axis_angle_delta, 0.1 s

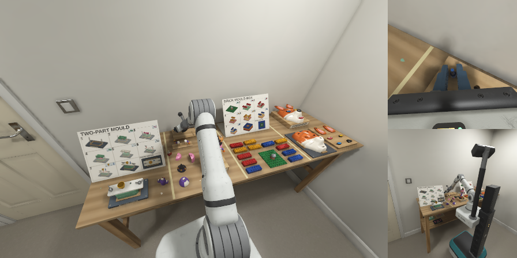R 818 -50 52, 66 36 -66, 47 -88 0, 16. Base. Camera 3 118 715, 72 -29 -63, -37 -93 0

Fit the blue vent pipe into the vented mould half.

position: 0.0 -0.1 0.0; gripper: 0.0
base: 0.0 0.0 0.0
